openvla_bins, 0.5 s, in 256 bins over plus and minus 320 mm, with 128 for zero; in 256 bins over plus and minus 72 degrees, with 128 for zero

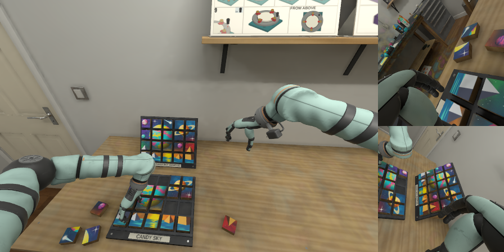R 170 58 476, 1 83 56, -71 -39 58, 61, tips 13 2 105, 18 76 105, 3 76 106. L -227 335 556, 1 82 57, 51 -49 71, 62, tips 13 -2 104, 18 -76 105, 4 -76 105. Base. Head 4 32. Camera 664, 0 -83 -56

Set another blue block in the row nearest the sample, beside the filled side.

128 128 128 128 128 128 195 128 128 128 128 128 128 128 128 128 81 142 113 128 75 92 195 128 128 128 128 128 128 128 128 128 128 128 128 128 128
